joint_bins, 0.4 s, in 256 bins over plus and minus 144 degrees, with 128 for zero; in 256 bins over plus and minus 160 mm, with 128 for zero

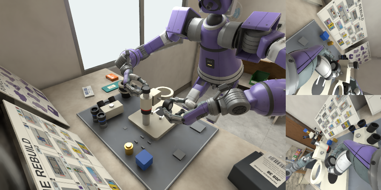R joints 55 51 -26 107 105 -50 43, 493 -98 127, -27 93 -23, 94 20 -29, 34, tips 16 22 124, 25 71 125, 7 71 125, -10 43 56. L joints 101 67 -90 116 87 -9 105, 526 83 145, 8 -100 -4, -81 -9 58, 33, tips 15 -24 124, 24 -71 125, 5 -72 125, -10 -43 56. Torso joints 346. Base. Camera 932 361 514, -58 -60 -55, -72 69 -1

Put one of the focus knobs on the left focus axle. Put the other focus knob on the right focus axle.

128 127 127 128 126 134 141 50 128 128 128 128 128 128 128 128 128 128 128 128 123 126 134 130 112 126 144 48 128 128 128 127 129 127 128 128 128 128 128 128 128 128 128 128
